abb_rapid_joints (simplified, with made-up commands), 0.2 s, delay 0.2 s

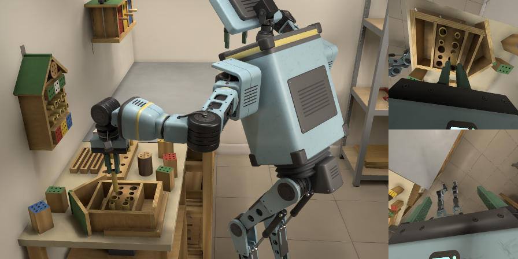R joints 130 37 -66 110 -66 115 -99, 399 -166 1175, 0 0 -100, 0 -100 0, 110. L joints 118 125 -88 102 -91 94 -70, 162 688 962, 0 0 -100, 73 68 0, 15. Torso joints 422. Base. Camera -837 1251 1665, 66 -61 -45, -68 -73 -1
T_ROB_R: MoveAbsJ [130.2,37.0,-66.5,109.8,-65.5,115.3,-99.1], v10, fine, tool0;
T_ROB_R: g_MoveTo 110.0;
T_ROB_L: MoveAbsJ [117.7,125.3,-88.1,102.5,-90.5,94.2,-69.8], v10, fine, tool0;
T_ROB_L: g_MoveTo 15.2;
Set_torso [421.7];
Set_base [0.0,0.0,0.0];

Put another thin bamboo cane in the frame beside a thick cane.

T_ROB_L: MoveAbsJ [117.5,125.6,-91.4,102.4,-91.2,90.9,-70.1], v100, fine, tool0;
T_ROB_L: g_MoveTo 0.0;
